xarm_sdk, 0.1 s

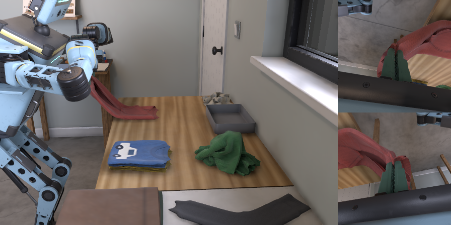R 323 -65 188, -1 37 -93, -100 0 1, 3. L 322 70 191, 0 -36 -93, 100 0 0, 3. Base. Camera 621 -1550 602, 5 93 -36, 100 -5 0
right.set_servo_cartesian([323.3, -64.8, 188.3, 179.5, 21.7, -90.1])
right.set_gripper_position(24)
left.set_servo_cartesian([322.5, 69.9, 190.8, -179.7, 21.1, 90.3])
left.set_gripper_position(26)
base.move(0.0, 0.0, 0.0)

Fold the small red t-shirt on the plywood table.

right.set_servo_cartesian([322.3, -63.7, 195.3, 179.4, 21.7, -90.1])
right.set_gripper_position(0)
left.set_servo_cartesian([321.5, 70.0, 198.8, -179.6, 21.1, 90.3])
left.set_gripper_position(10)
